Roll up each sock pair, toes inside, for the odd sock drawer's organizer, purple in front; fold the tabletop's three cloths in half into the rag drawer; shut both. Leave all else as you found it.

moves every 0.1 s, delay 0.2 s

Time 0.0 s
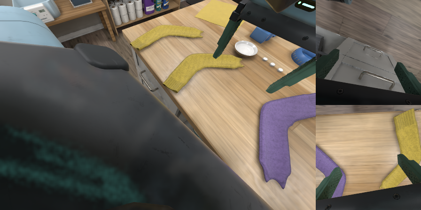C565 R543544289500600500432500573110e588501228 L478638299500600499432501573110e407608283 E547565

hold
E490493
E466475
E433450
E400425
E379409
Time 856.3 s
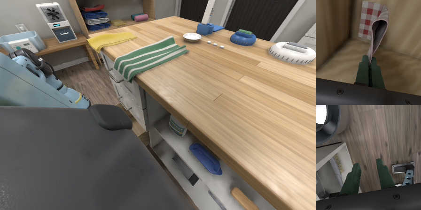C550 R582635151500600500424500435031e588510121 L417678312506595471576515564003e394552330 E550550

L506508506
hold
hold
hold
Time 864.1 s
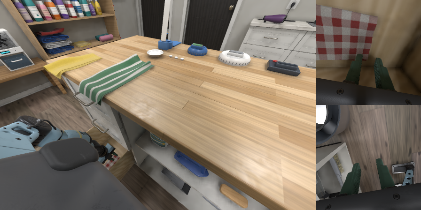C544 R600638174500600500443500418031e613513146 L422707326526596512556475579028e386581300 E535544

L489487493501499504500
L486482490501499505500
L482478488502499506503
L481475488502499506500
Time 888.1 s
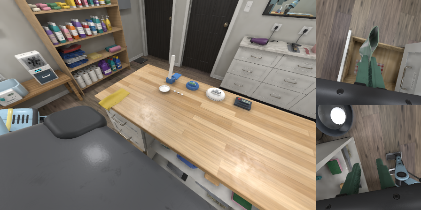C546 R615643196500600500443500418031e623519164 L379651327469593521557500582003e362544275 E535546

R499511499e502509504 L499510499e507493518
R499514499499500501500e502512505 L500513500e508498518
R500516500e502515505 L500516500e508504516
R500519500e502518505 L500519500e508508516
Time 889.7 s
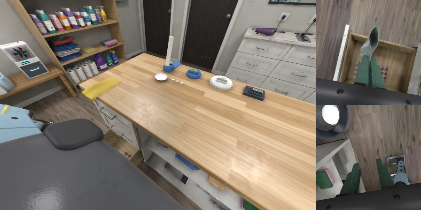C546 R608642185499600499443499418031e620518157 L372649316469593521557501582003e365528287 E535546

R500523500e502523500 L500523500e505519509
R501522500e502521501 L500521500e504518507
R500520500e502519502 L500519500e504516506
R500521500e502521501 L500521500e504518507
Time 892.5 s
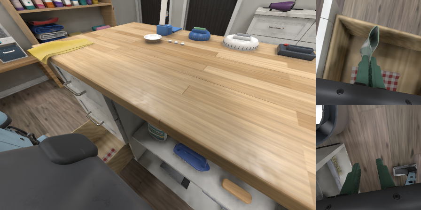C546 R598635171500600500443500418031e613508150 L362642302470593521557500582003e369514291 E535546

hold
L499502498
L497503495
L495504492500500501500
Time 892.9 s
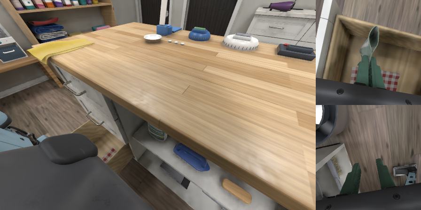C546 R598635171500600500443500418031e614508150 L362643302470593521557500582003e369515291 E535546

L493506489
L492507487499500501500
L491507486
L491508485499500501500
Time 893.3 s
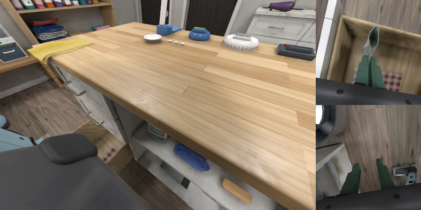C546 R598635171500600500443500418031e614508150 L359645298469593521557500582003e368517291 E535546

L492508486499500501500
L494508490498499502500
L497508495498500502500
L500508500497500502500
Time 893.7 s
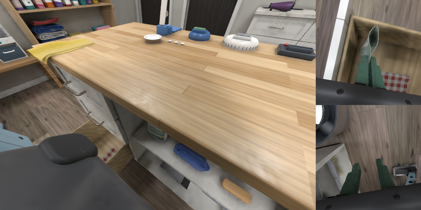C546 R598635171500600500443500418031e614508150 L356648292468593520557503582003e367521291 E535546

L503509505497500502500
L505509507497500502500
L506509507497500502500
L506509508497500502500
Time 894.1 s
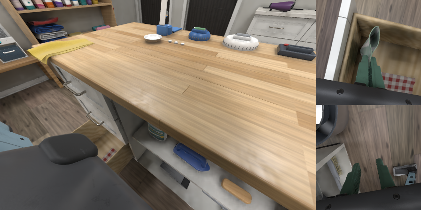C546 R598635171500600500443500418031e614508150 L356651292465592516557507582003e367524293 E535546

L506510509498500502500
L507512510498500501500
L508513511
L508514511499500501500
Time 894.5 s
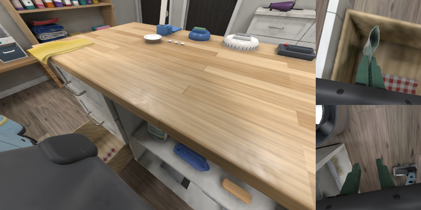C546 R598635171500600500443500418031e614508150 L359656296463592513557512582003e368530295 E535546

L508514512
L509514512
L508514512499500500500
L508513512
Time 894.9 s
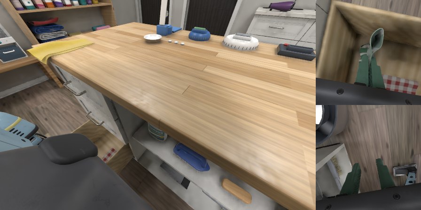C546 R598635171500600500443500418031e614508150 L362662301462592512557513581003e368537296 E535546

L508514512499500501500
L508514512
L508514512
L508514512
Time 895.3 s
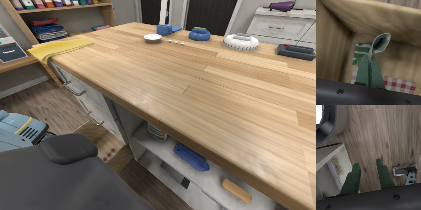C546 R598635171500600500443500418031e614508150 L365667306461592510556515581003e369542297 E535546

L509514512499500501500
L508513511
L508514512
L508514512
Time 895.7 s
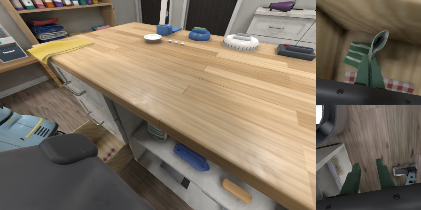C546 R598635171500600500443500418031e614508150 L369674311460591510556516581003e370549298 E535546

L509514512
L508514512
L508514512501500499500
L508514511
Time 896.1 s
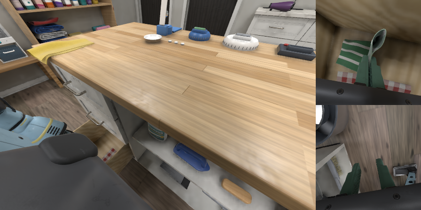C546 R598635171500600500443500418031e614508150 L373681317460591509556516581003e373558299 E535546

L508514512502500499500
L509515512502500499500
L509515512502500499500
L508514512502500499500
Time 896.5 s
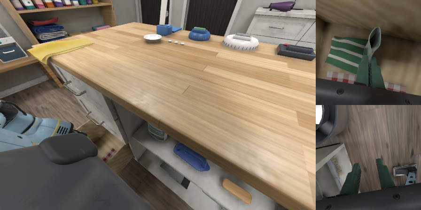C546 R598635171500600500443500418031e614508150 L376687322461592511556514581003e376565299 E535546

L508514512
L508514512501500499500
L509515512502500498500
L508514512
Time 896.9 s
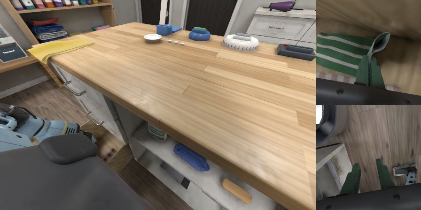C546 R598635171500600500443500418031e614508150 L379693327462592513556512582003e379570299 E535546

L508514512502500499500e513514503
L508513511502500499500
L508513511502500499500
L507511510502500498500
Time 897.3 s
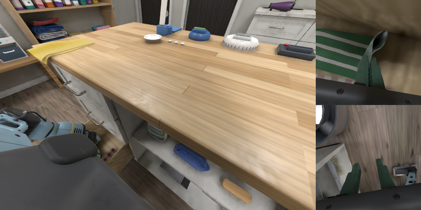C546 R598635171500600500443500418031e614508150 L383699332464592515557508582003e384577300 E535546

L507510509503500498500
L506509509503500499500
L506509509502500499500
L505509509503500498500
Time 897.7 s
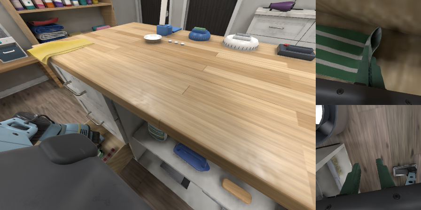C546 R598635171500600500443500418031e614508150 L386704336467592518557504582003e388582300 E535546

L506509508503500498500
L506508508502501498500
L506507508502501498500
L504506506502500499500
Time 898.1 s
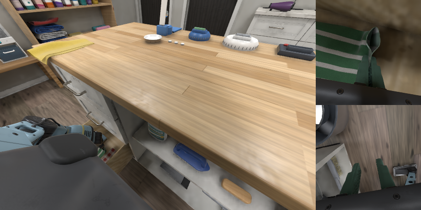C546 R598635171500600500443500418031e614508150 L389709340469593522557499582003e393588299 E535546

L503504504
L501502502
hold
hold
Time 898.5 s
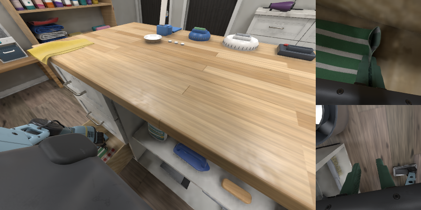C546 R598635171500600500443500418031e614508150 L391711343471592524557497582003e396590299 E535546

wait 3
L500500501501500499510
L501500502501500499507
L502501502501500499500
L503501503501500499505
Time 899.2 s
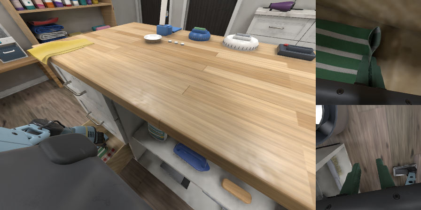C546 R598635171500600500443500418031e614508150 L391711343471592525557496582005e396590299 E535546

L502501503502500499500
L502500504502500499504
L503500505503500498500
L505500508505500496500
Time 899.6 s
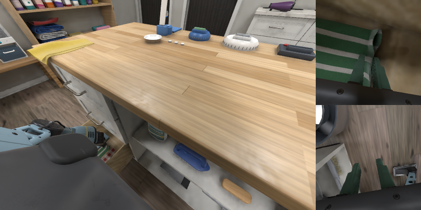C546 R598635171500600500443500418031e614508150 L392712344472592527557493582019e396591299 E535546

L506500509507500495500
L507499511508500495500
L507498509507500495500
L506495508507500496503
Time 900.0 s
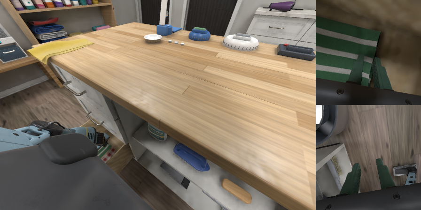C546 R598635171500600500443500418031e614508150 L394711348478591534556483581019e395592297 E535546

L503491503505500497500
L501486499503500498500
L500483497
L499483495501500500503
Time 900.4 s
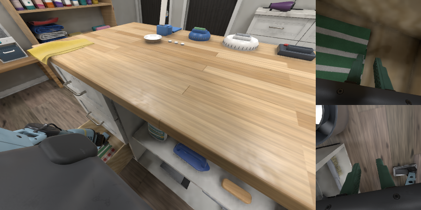C546 R598635171500600500443500418031e614508150 L396709350483589542555474579022e391589296 E535546

L497482491500500500500
L495480486499500500500
L492478482498501501500
L491478479498500501503
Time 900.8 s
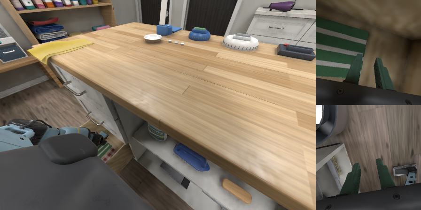C546 R598635171500600500443500418031e614508150 L396702347483589542555473579025e385584296 E535546

L491477478498500501500
L491478478498500501500
L491477478498500502500
L491476478498500502504
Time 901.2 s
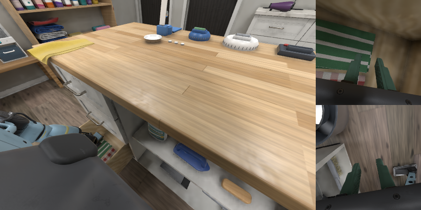C546 R598635171500600500443500418031e614508150 L392690338481590540555476580028e375569296 E535546

L492474480497500501500
L494472480497500501500
L494471480497500502500
L495470480497500502503
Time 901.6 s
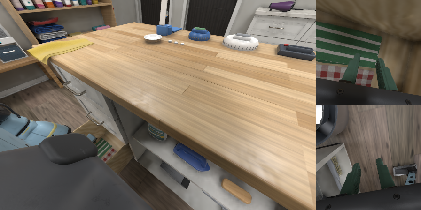C546 R598635171500600500443500418031e614508150 L388679329480591537556480580032e371556296 E535546

L494469481497500502500
L495469481498500502500
L494469480498500502500
L495470481497500501503
